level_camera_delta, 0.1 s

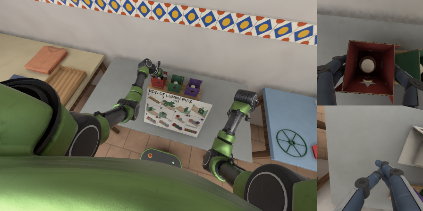R 491 726 290, -1 100 0, -100 -1 1, 0, tips 0 27 138, 12 20 154, -12 23 155. L 5 789 667, 12 89 44, 96 0 -27, 86, tips 0 51 145, 12 -52 146, -12 -52 146. Base. Camera 908, 0 90 44, 100 0 0

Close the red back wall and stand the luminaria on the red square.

R500500500500500500500t500507495i500496499m500495499 L500511500500500500487t500500500i500500500m500500500 B500500500
